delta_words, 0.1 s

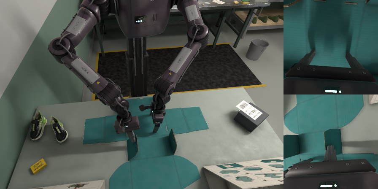R -49 772 384, 25 92 -31, -97 22 -12, 0. L 59 823 513, -15 99 -2, -11 0 99, 104. Base. Camera 839, -1 75 66, 100 1 0

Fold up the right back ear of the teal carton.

R right 18 down 25 away 1 tipaway 1 tipright 7 L left 1 down 10 away 2 tipaway 0 open 1 B500500500
